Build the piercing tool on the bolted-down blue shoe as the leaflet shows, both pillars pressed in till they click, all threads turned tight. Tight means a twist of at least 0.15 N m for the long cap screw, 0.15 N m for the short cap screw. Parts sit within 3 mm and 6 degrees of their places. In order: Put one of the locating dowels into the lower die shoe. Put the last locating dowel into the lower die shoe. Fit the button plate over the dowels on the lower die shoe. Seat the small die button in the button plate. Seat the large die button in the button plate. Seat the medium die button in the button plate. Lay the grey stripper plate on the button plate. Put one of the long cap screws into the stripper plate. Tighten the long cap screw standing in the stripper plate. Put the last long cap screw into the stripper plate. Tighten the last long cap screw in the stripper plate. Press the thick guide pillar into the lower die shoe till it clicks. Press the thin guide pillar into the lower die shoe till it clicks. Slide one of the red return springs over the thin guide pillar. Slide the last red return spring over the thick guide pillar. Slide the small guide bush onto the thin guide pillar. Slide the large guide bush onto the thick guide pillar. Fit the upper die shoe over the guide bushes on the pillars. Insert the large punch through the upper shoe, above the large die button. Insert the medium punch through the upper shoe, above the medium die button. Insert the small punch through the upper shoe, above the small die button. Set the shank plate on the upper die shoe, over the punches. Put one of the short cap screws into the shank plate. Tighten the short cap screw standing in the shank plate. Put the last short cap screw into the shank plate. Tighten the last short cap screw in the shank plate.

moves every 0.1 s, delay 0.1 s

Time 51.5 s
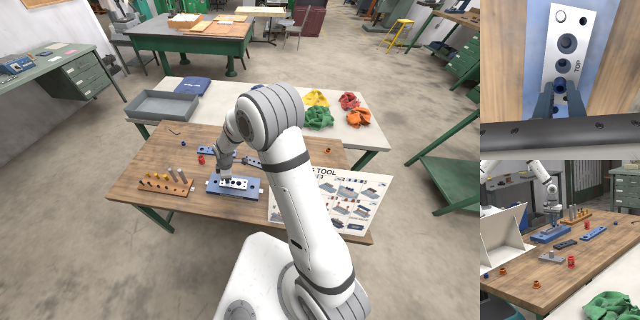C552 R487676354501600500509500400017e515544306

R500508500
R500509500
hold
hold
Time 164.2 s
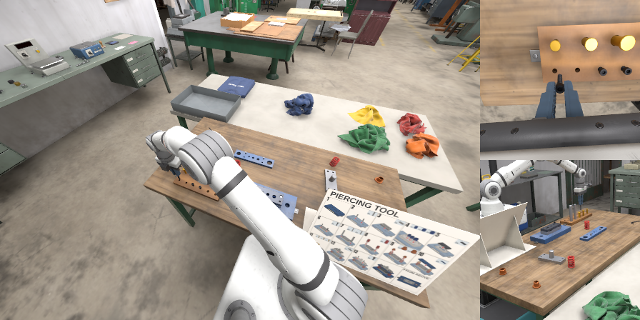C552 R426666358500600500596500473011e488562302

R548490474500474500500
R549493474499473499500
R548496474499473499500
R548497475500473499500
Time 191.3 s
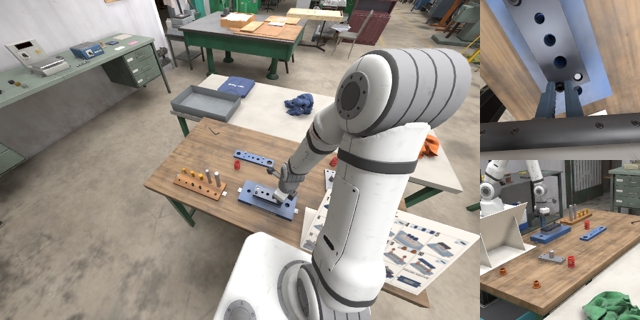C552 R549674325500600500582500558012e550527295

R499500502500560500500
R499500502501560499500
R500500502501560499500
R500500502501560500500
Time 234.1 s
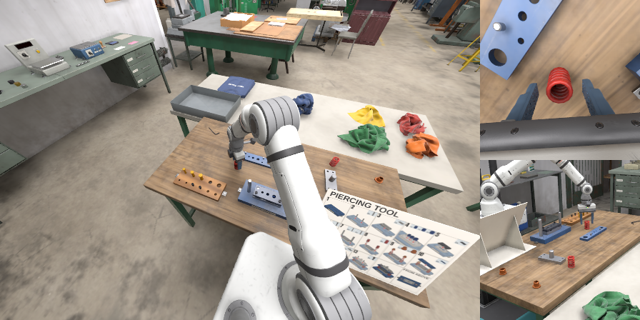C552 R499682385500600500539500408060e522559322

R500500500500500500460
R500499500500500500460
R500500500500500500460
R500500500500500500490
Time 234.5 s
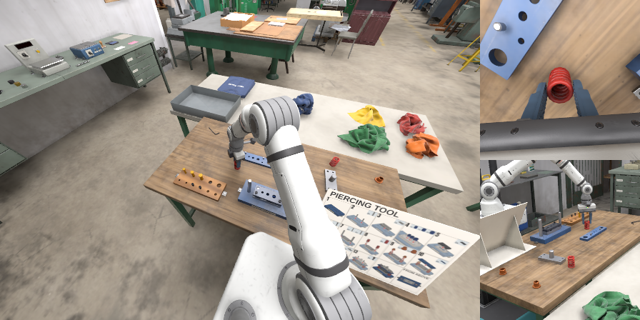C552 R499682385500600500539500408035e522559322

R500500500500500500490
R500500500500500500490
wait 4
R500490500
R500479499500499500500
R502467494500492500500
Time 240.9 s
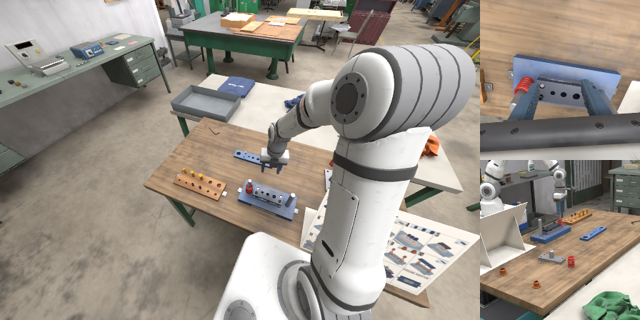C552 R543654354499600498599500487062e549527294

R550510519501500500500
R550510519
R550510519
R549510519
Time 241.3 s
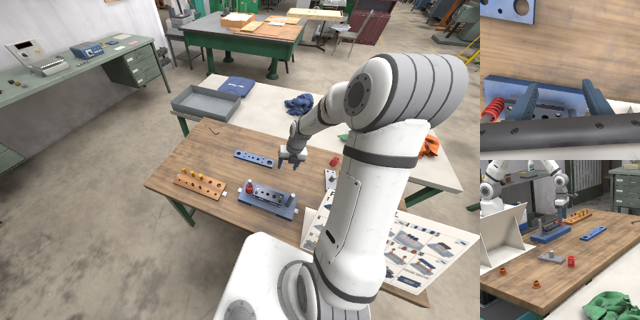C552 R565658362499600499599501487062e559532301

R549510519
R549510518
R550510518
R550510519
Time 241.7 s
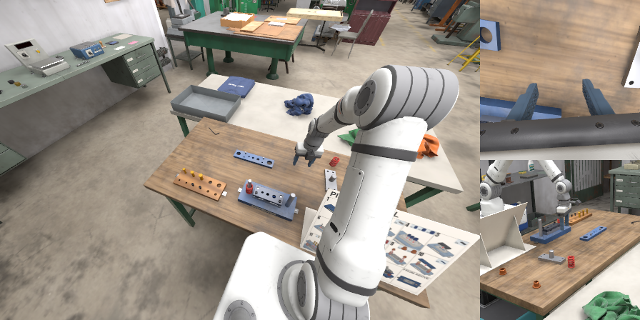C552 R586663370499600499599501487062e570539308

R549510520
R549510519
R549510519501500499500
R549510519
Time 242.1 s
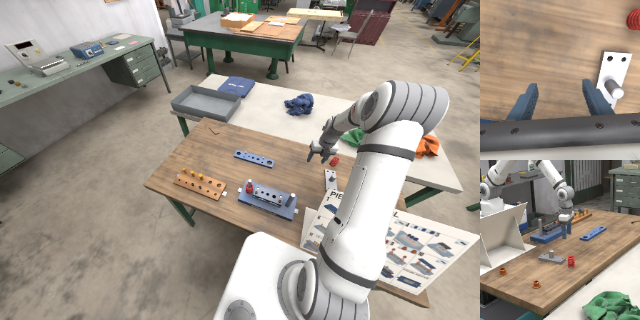C552 R607667378500600499599500487062e582549314

R549510519
R549509518
R547509518501500500500
R543508516
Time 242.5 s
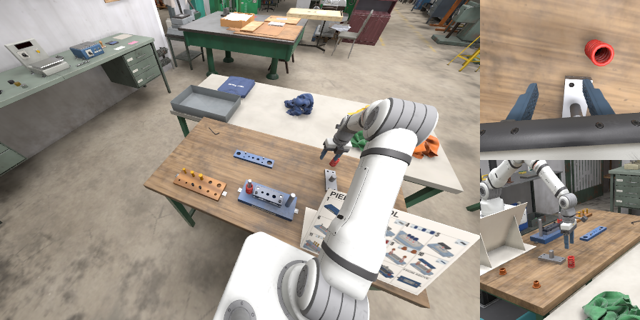C552 R629671386500600499599500487062e593563319

R532507512
R520504508
R509501504
hold
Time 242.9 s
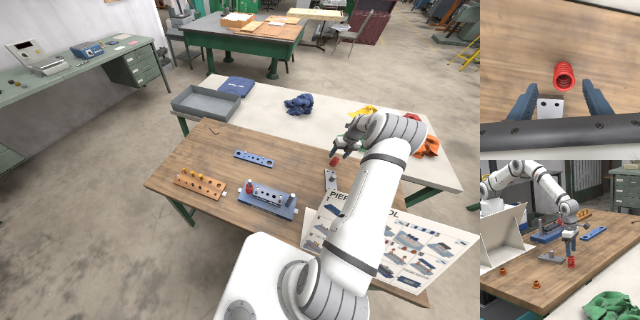C552 R641674391500600500599500487062e598571321

hold
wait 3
R499499500
hold
hold
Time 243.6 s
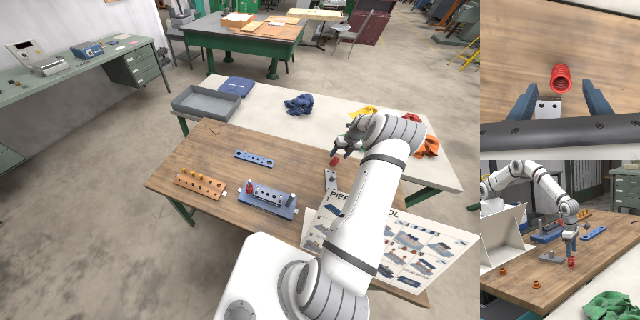C552 R641673391500600500599500487062e598571321

hold
R500506498
R500512497
R500515498
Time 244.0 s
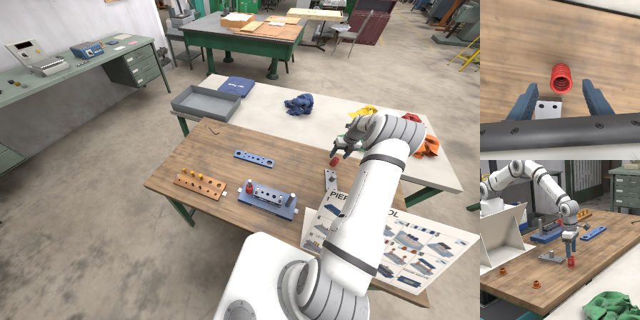C552 R641676390500600500599500487062e599572322

R500514499
R500513500
R500510500
R500505500
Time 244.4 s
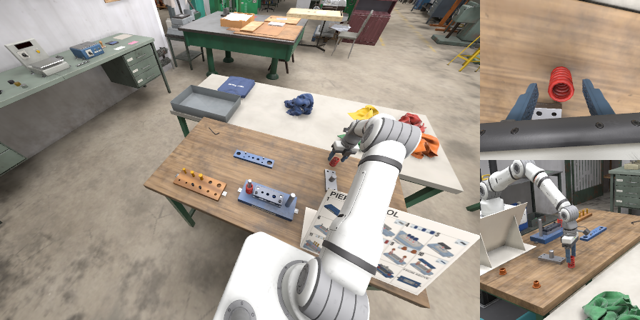C552 R641681390500600500599500487062e599575323

hold
hold
R500500500500500500460
R500500500500500500460
R500499500500500500460
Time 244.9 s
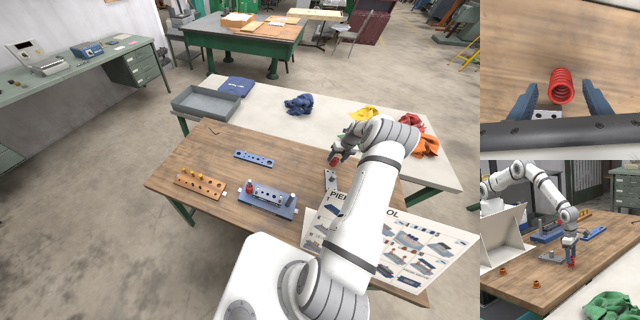C552 R641682390500600500599500487062e599575323

R500499500500500500460
R500500500500500500460
R500500499500500500460
R500500499500500500490
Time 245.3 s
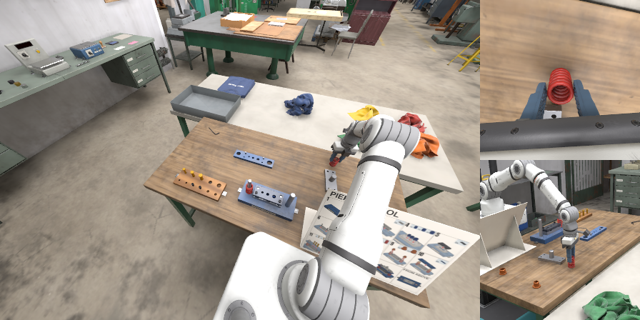C552 R641682390500600500599500487035e599575323

R500500500500500500490
R500500500500500500490
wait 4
R500491500
R498481499
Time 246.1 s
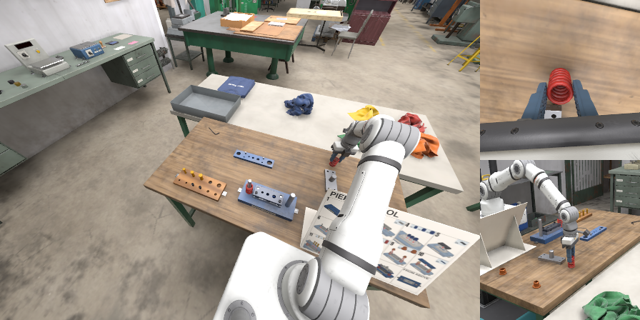C552 R641682390500600500599500487035e599574322

R489471495500502500500
R478467489500504500500
R466469484500506500500
R459475480500507500500
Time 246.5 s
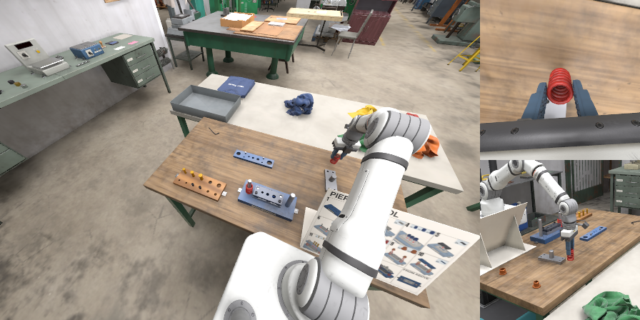C552 R634670387500600500599500483035e593560318

R455480478499507500500
R454483477499507500500
R454485476500507501500
R455485475500507501500
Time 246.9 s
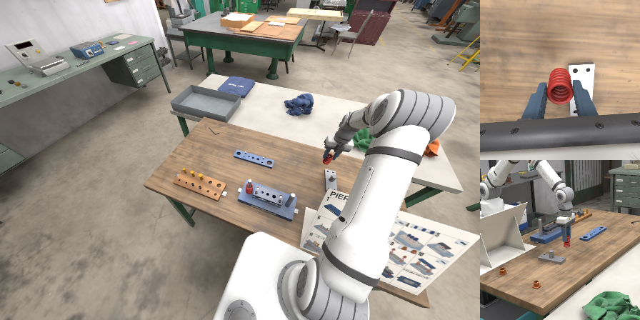C552 R615662378501600500596499473035e582545310

R456484473499507500500
R457484471499507500500
R459485469500507500500
R461485467500507501500
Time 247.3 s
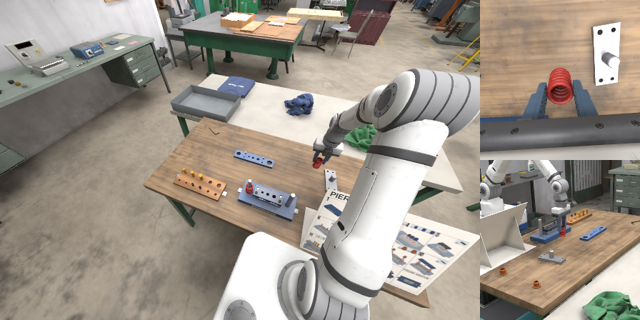C552 R596656366500600500593500463035e571533300

R463484465500507501500
R464484464499507500500
R466484462499507500500
R467485461500507500500
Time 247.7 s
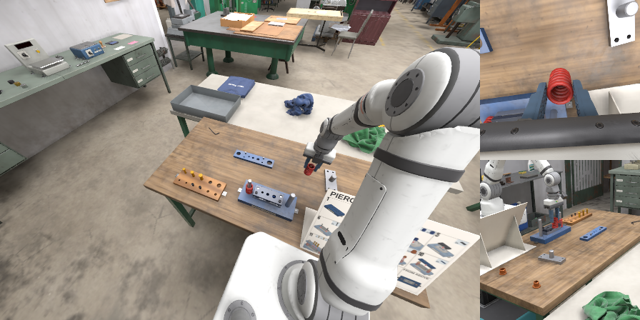C552 R580649351500600500588500453035e562523286

R468486460500507500500
R469487459499507500500
R471490460499507501500
R473494464500506501500
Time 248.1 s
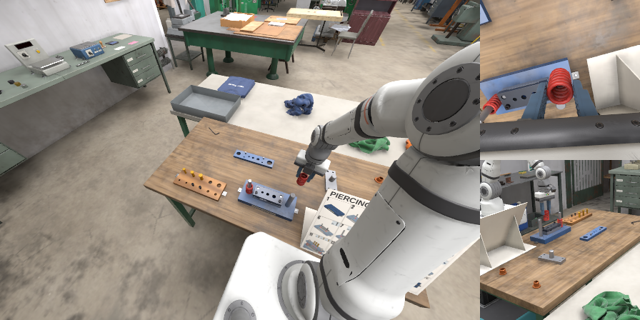C552 R567644334501600500583500444035e555517269

R481501475500504500500
R489506486499503500500
R496505495
hold
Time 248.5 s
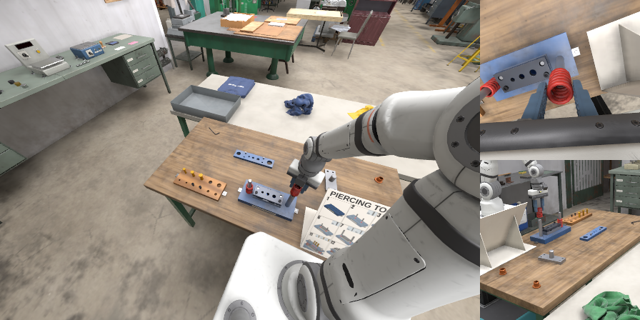C552 R560645324500600500579500439035e554515264

hold
hold
R501503501
R502507501
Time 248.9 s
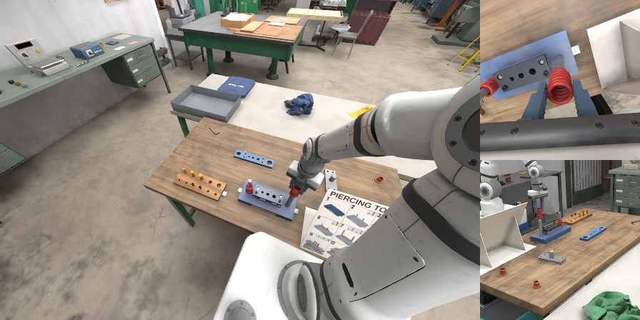C552 R560645324500600500579500439035e554516265

R501508501500500501500
R500508500
R500509499
R500510500
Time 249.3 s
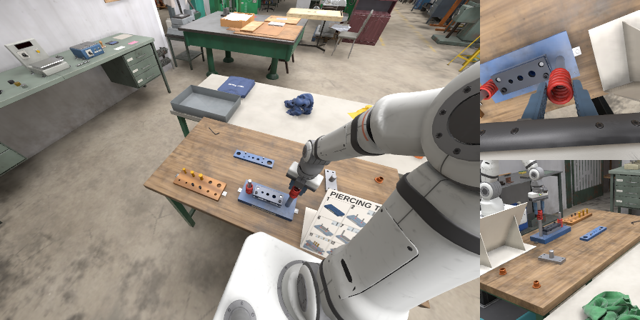C552 R560649324499600500579500439035e554517269

R500516500499500501500
R500523500
R500528500
R500529500
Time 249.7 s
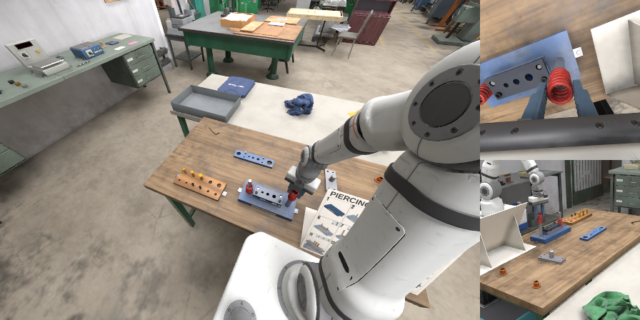C552 R560657324498600499579501439035e555520279

R500529499
R500528499
R500524500
R500519500
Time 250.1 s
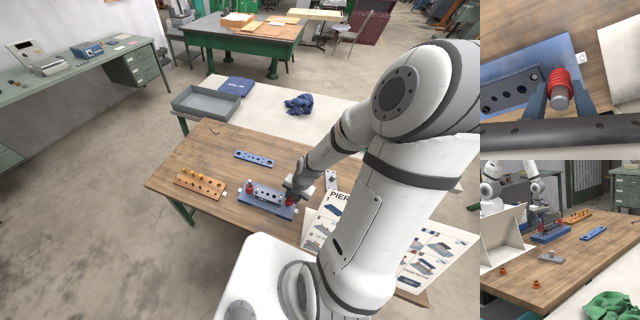C552 R560669324498600499579501439035e557526291

R500513500
R500508499
hold
hold
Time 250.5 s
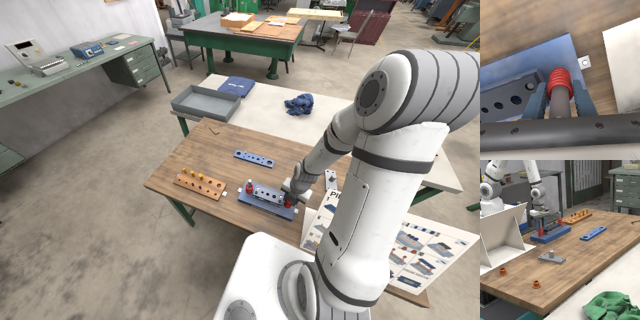C552 R560675324498600499579501439035e557528296

R500500500
hold
R500500500500500500510
hold
hold
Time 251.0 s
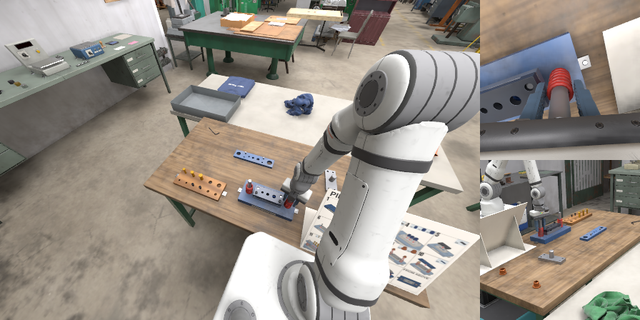C552 R560675324498600499579501439045e557528296

hold
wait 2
R500489500
R500478500
R500464500
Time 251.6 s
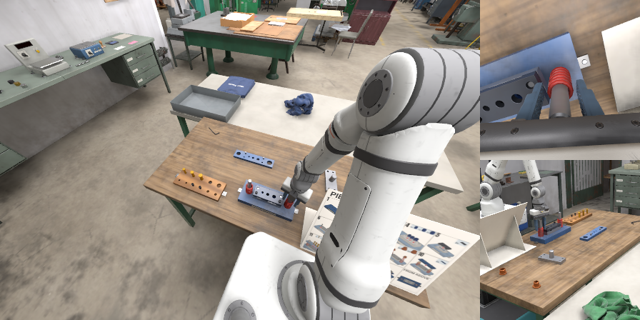C552 R560670324498600499579501439045e557525291

R500454501
R503451508
R506456517
R511470533
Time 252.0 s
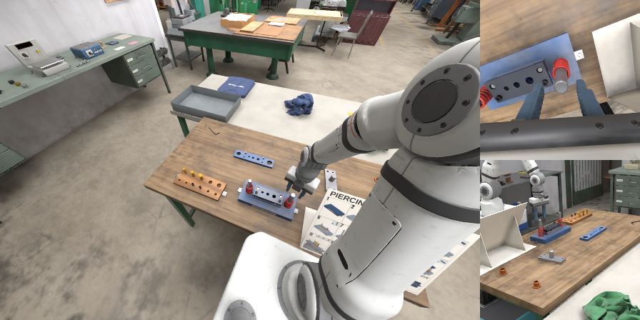C552 R561651328498600499579501439045e555518274

R515486546499500500506
R520498550
R525502548
R533505540
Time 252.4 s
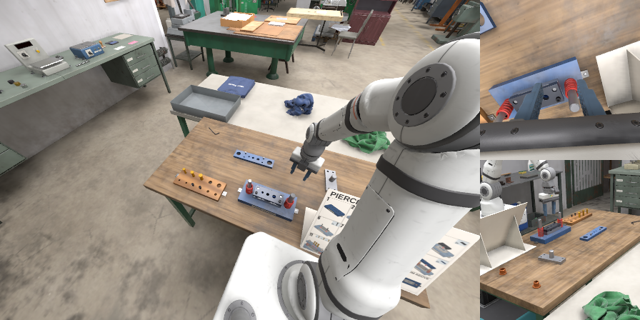C552 R569647347498600498579500439051e559522285

R541509533501500499500
R547512524
R550513517
R551513510501500500500
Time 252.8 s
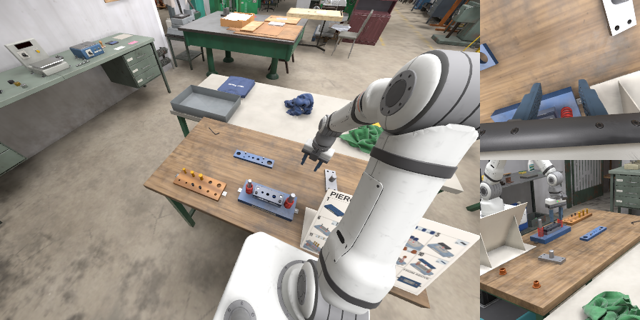C552 R589652359499600498579500439051e568529296

R552514506
R553514504
R553514502501500499500
R552514501
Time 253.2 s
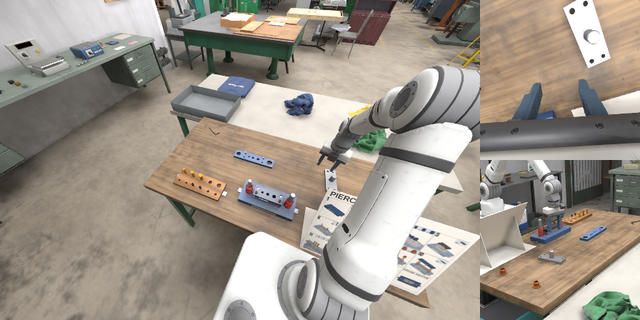C552 R611658361498600499579501439051e581536301

R552514501
R552515502
R552515502
R552515501
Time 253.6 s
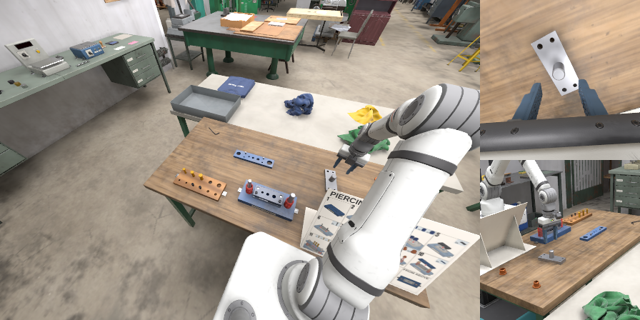C552 R634664361499600499579500439051e594546304

R552514501
R552514502
R552515502
R552515502501500499500
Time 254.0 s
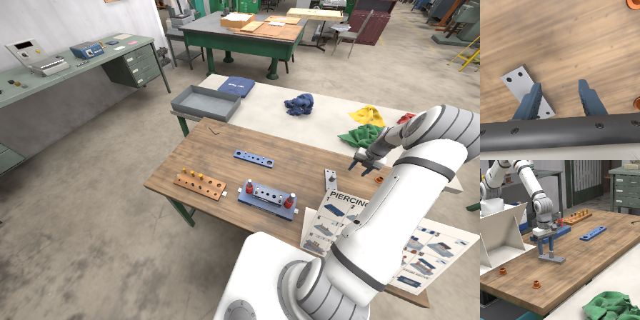C552 R656670362499600499579500439051e607558306

R553514501
R553514501
R552515502
R549515502
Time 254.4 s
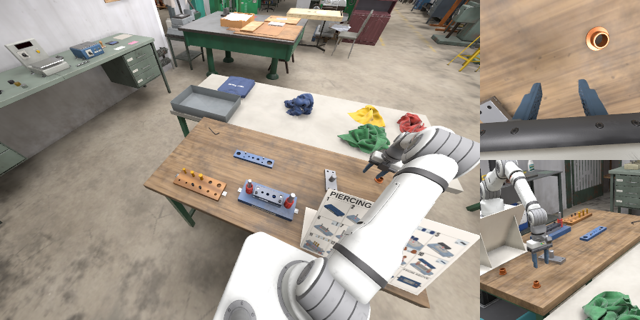C552 R679677363499600500579500439051e619575307

R545513501
R534509501
R522505501
R510502501
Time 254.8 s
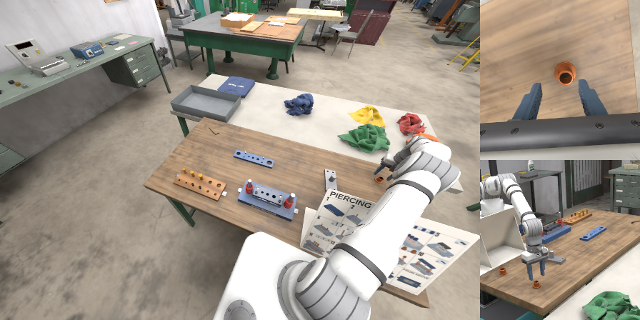C552 R694681363499600500579500439051e627593307

R503500500
hold
hold
R500507499
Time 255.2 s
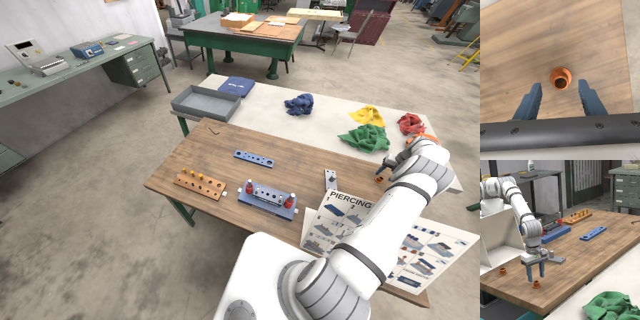C552 R695681363500600500579500439051e627594307

R500514499
R500516499
R500513500
R500508499
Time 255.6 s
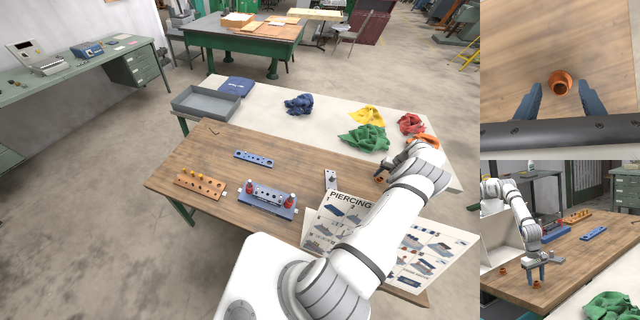C552 R695687363500600500579500439051e628597307

hold
hold
R499499500500500500460
R499500500500500500460
R500500500500500500460
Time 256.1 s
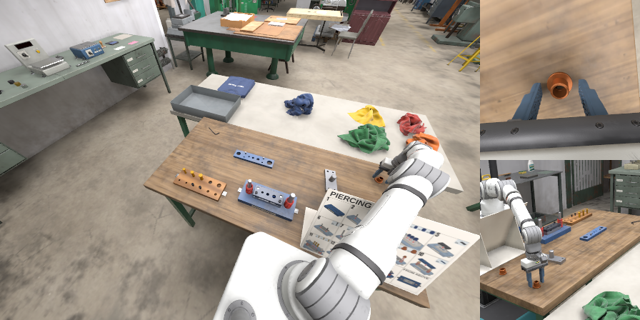C552 R695688362500600500579500439051e628598307

R500499500500500500460
R500499500500500500461
hold
R500500500
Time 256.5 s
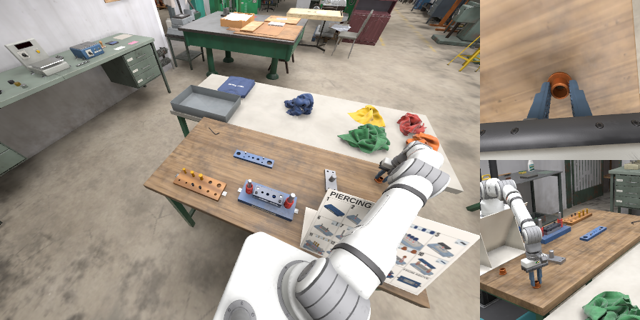C552 R695688362500600500579500439024e628598307

hold
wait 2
R500490500
R498480500
R486472498
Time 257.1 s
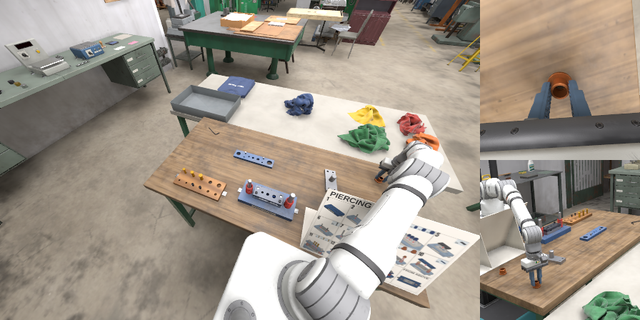C552 R695685362500600500579500439024e627595306

R472470496500499500500
R459473495500498500500
R451481494500497500500
R447487494
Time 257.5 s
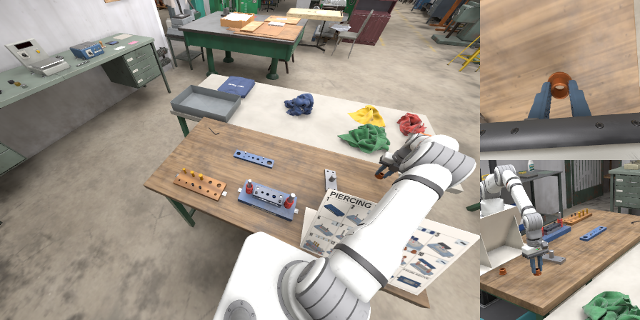C552 R682674361500600500581500441024e618571305

R447489494500498501500
R446491494500498501500
R446491494500498500500
R447491494499498500500
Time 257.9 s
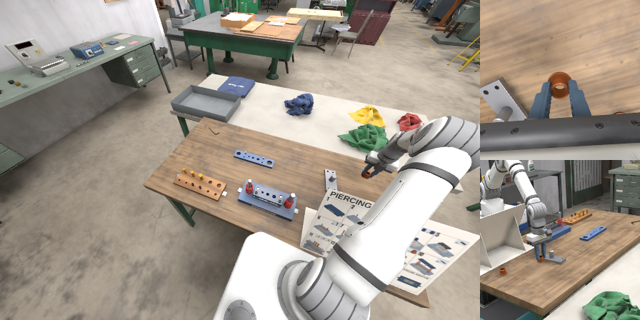C552 R659670359500600501582500443024e606555304

R447490493499497501500
R447491493
R446491494500498500500
R446491494500498500500
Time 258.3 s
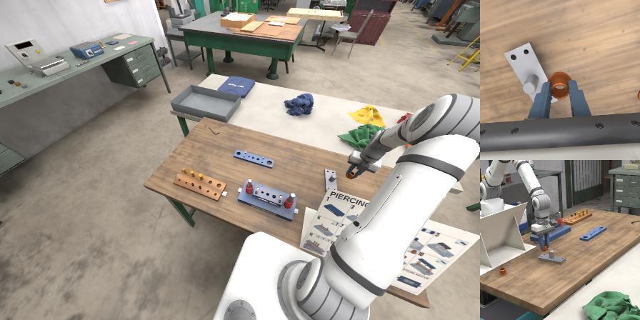C552 R636667356500600500584500446024e593543302

R447491494500497501500
R447491494
R447491494500498500500
R447490494500498500500
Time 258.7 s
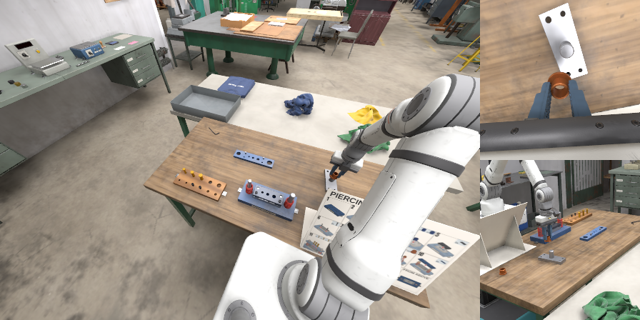C552 R613663354500600500586500449024e580535298

R447490494500497501500
R447491494
R447491494500498500500
R447491494500498500500
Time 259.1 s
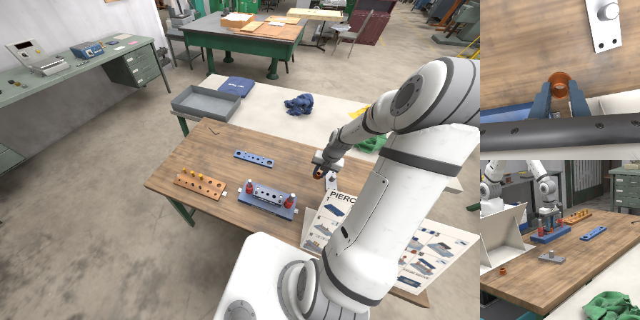C552 R590659351500600500588500452024e568529294

R447491494499498501500
R447491494499497501500
R447491495500497500500
R447491494500498500500
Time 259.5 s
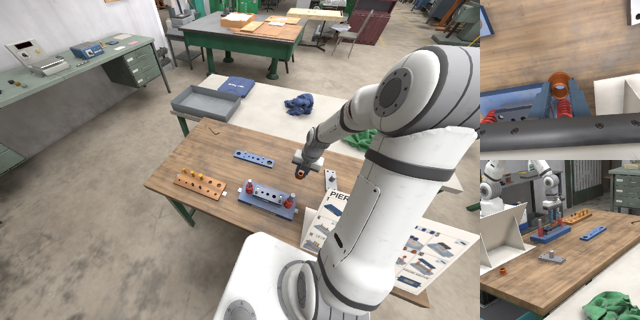C552 R567655348500600500589500455024e557525290

R447491494500498501500
R447491495500498501500
R447491495500498500500
R446492495500498500500
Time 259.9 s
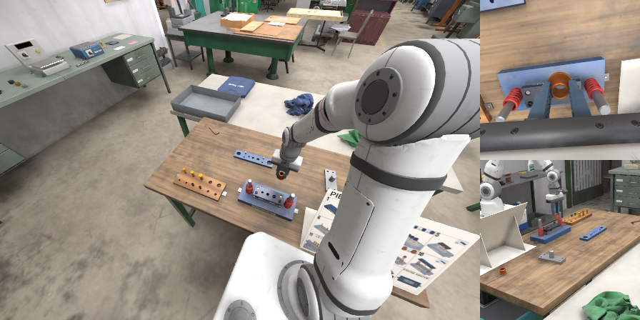C552 R544652346501600500591500458024e547522285

R447493495500497501500
R449496495
R454500496500498501500
R467505497
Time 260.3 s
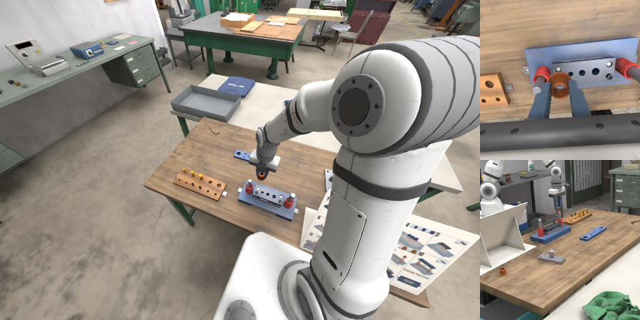C552 R522649344500600500592500461024e538523284

R482508499500499500500
R493506500
hold
hold
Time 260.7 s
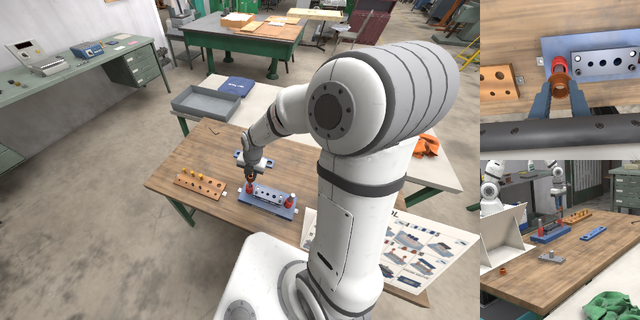C552 R514652343500600500592500462024e536524285

hold
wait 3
R501499501
hold
hold
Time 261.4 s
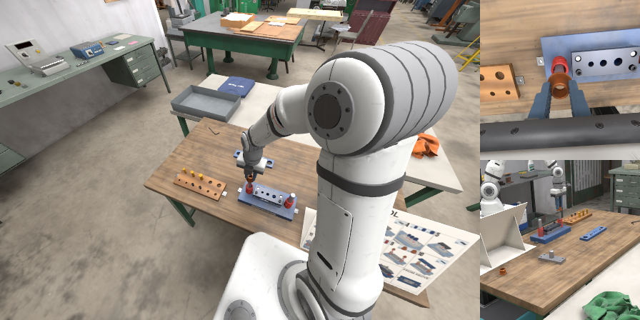C552 R515652343500600500592500462024e536524285

hold
R500501500
R500504500
R499505500499500501500
R499505500
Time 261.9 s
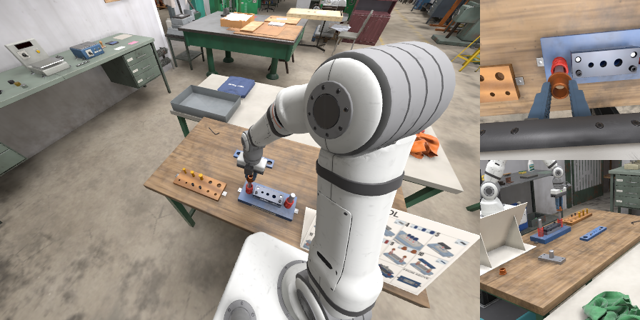C552 R515653343500600500592500462024e535524287

R500505500
R500506499
R500506499
R500505500
